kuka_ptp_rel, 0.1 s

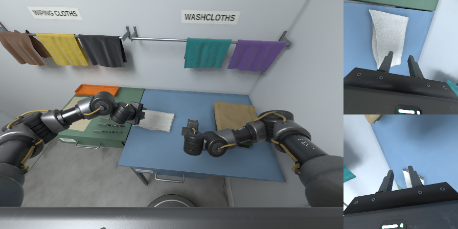R joints 63 23 -109 121 23 -101 2, 506 -98 930, 78 -8 -62, -61 11 -79, 40. L joints 60 37 -72 109 -57 -50 27, 594 166 931, 63 -21 -75, 71 -23 66, 41. Torso joints 795. Base. Head 0 50. Camera 128 1 1486, 64 0 -77, 0 -100 0

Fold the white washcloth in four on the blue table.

R: PTP_REL {A1 -0.04, A2 -0.05, A3 0.06, A4 -0.06, A5 0.01, A6 -0.02, A7 -0.07}
L: PTP_REL {A1 -0.03, A2 0.05, A3 0.01, A4 -0.03, A5 0.09, A6 0.05, A7 -0.10}
SET_base({forward 7.7, left -0.1, turn_left -2.13})
